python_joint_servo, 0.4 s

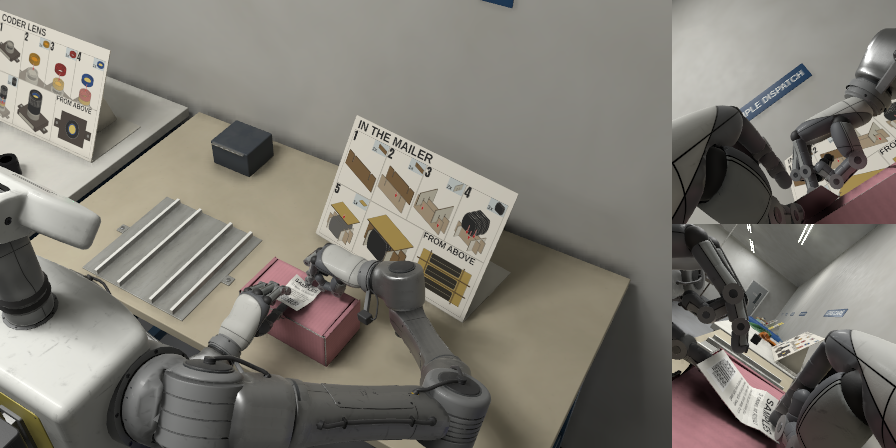R joints 48 49 -71 82 -23 41 76, 594 -53 99, 2 58 -81, 4 81 58, 0, tips 23 48 87, 19 51 134, 6 47 80, -11 43 72. L joints 32 18 -87 100 -69 -93 98, 509 -46 119, 90 -3 -43, -43 1 -90, 7, tips 16 -34 134, 17 -68 135, 6 -47 80, -11 -44 72. Torso joints 798. Base. Camera -270 -674 1257, 61 39 -68, 53 -85 -1
right.servo_j([0.838, 0.848, -1.246, 1.439, -0.405, 0.707, 1.331])
right.gripper.move(0.000)
right.move_thumb(0.023, 0.048, 0.087)
right.move_index(0.019, 0.051, 0.134)
right.move_middle(0.006, 0.047, 0.080)
right.move_ring(-0.011, 0.043, 0.072)
left.servo_j([0.564, 0.316, -1.523, 1.750, -1.209, -1.615, 1.706])
left.gripper.move(0.007)
left.move_thumb(0.016, -0.034, 0.134)
left.move_index(0.017, -0.068, 0.135)
left.move_middle(0.006, -0.047, 0.080)
left.move_ring(-0.011, -0.044, 0.072)
torso.move(0.798)
base.move(0.000, 0.000, 0.000)

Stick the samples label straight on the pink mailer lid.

right.servo_j([0.844, 0.850, -1.251, 1.440, -0.409, 0.700, 1.337])
right.move_index(0.019, 0.045, 0.132)
left.servo_j([0.572, 0.316, -1.510, 1.740, -1.197, -1.601, 1.711])
left.move_thumb(0.016, -0.035, 0.133)
left.move_index(0.016, -0.067, 0.135)
left.move_middle(0.007, -0.047, 0.080)
left.move_ring(-0.011, -0.044, 0.071)
